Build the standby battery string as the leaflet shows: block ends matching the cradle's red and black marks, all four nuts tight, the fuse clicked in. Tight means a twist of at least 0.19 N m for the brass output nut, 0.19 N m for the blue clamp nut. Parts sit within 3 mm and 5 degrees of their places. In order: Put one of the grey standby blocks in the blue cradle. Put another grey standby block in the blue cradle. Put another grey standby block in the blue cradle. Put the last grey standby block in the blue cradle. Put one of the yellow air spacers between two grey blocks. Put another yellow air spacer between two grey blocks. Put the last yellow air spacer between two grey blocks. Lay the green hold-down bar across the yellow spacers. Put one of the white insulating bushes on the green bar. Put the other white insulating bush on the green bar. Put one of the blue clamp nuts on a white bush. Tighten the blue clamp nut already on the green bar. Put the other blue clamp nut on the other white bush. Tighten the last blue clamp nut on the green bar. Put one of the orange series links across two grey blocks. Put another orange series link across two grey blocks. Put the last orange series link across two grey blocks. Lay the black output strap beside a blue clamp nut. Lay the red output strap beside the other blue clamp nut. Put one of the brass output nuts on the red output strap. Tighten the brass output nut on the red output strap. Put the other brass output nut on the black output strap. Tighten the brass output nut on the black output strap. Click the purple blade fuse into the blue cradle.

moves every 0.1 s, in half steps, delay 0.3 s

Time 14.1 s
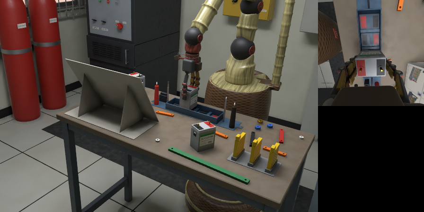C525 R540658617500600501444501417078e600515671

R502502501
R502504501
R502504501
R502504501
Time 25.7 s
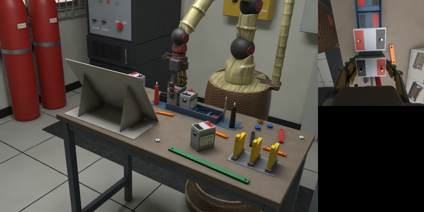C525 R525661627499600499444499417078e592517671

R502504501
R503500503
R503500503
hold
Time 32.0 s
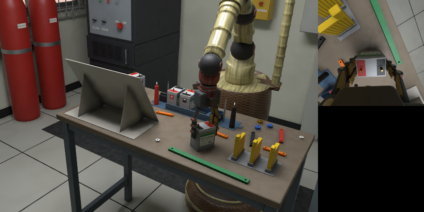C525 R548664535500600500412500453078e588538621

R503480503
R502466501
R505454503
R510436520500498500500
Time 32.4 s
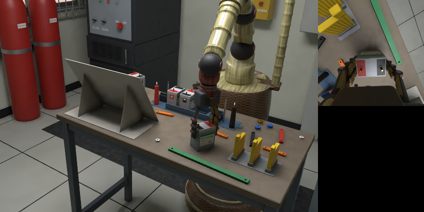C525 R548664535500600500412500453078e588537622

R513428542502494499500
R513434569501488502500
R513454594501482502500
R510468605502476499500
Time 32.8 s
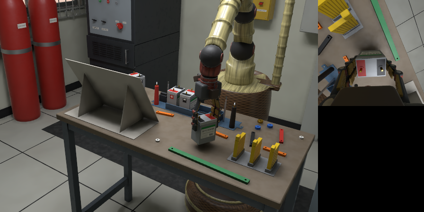C525 R549653539500600500413500451078e591531628

R506472606504474499500
R506476606502472499500
R512476606502470499500
R524474605502470499500
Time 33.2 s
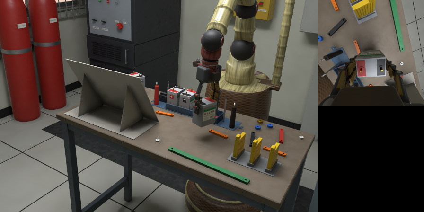C525 R551646561500600500422500438078e596521646

R537474600502474499500
R555482589502478499500
R567492577502484499500
R565510557502490499500
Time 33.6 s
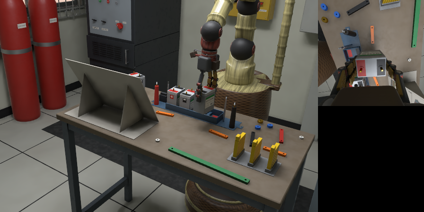C525 R555642583500600499437499422078e604514664

R555524535502496499500
R533530516
R514526505
R505518503
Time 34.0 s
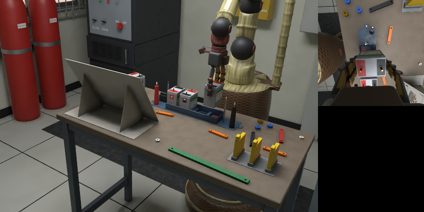C525 R568645596500600500444500417078e611512675

R503512503
R503504503
R502500501
hold
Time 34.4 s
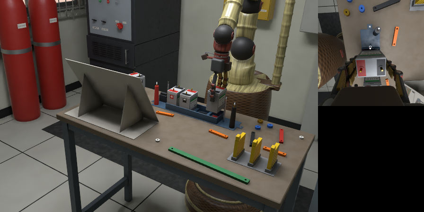C525 R570651597500600500444500417078e610513672

hold
hold
hold
hold
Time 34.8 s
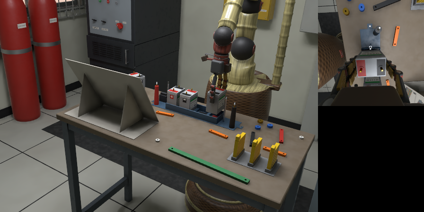C525 R570652597500600500444500417078e610513672

R504494501
R506496500498500501500
R506500500
R504502501
R502504501
R502504501
R502504501
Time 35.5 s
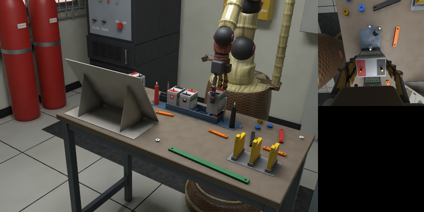C525 R570653597500600499444500417078e610514671

R502502501
R502502501
R504502501
R504504501
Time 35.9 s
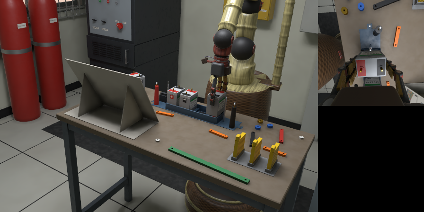C525 R570655596500600500444500417078e609514670

R504504501
R502504501498500501500
R502502501
R504502501
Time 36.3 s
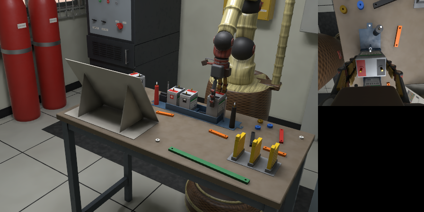C525 R570657596500600500444500417078e608515668

R504502501
R504504501
R502504499
R502504501
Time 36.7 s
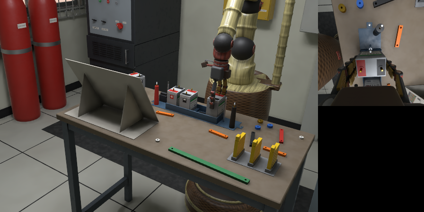C525 R570659597500600499444499417078e608515667

R504504501
R504504501
R504504501
hold
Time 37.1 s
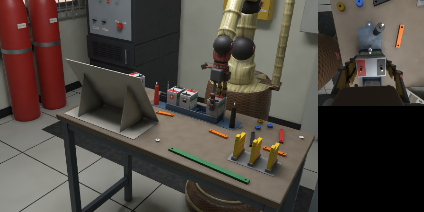C525 R570662596500600499444499417078e607516666

R504498501
hold
hold
R504502501500500500512
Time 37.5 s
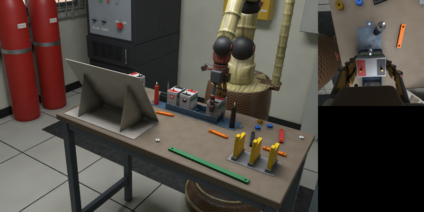C525 R570663596500600499444499417078e606516665

R504500501
hold
hold
hold
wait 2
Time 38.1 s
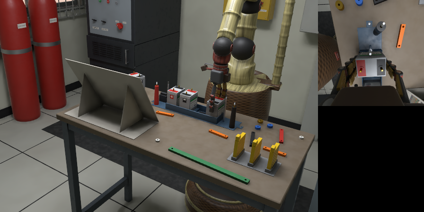C525 R570663596500600499444499417080e606516665

hold
hold
hold
R502484501
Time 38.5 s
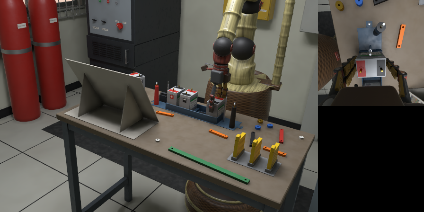C525 R570663596500600499444499417090e606516665

R501466502502500499512
R499436504
R491416513502504499500
R466414534501514502500
R437428557501524502500
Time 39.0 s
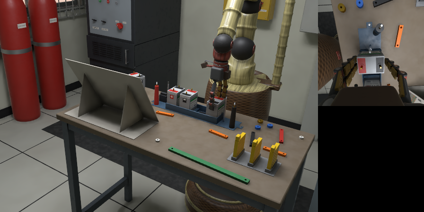C525 R570656597500600500444500417090e609514669

R416454573502538499500
R406476580502548499500
R403492584502558501500
R403494586502564501500
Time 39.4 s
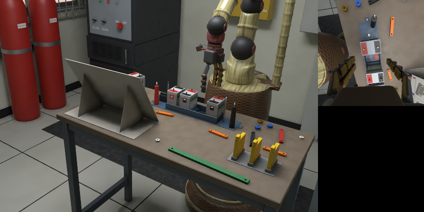C525 R557640607500600499430500428102e613511680

R405494586502568501500
R403494584503572503500
R403494584503576503500
R403494586503576503500
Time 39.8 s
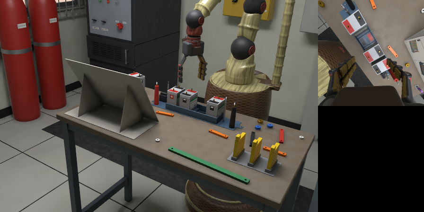C525 R536638625501600499406501467102e609511681

R403494586503574503500
R403494586503572503500
R403496584502568501500
R403496584502564501500
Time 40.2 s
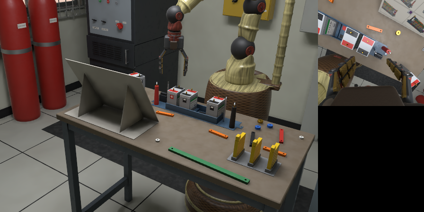C525 R515637643501600499402501522102e600512680

R403496584503556503500
R403496584503548503500
R405504584503536503500
R411518578502522501500
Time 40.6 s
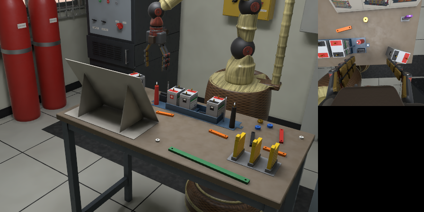C525 R493636661501600499423501564102e586515682

R437540559502510501500
R464558535
R488550516
R497532505501500504500
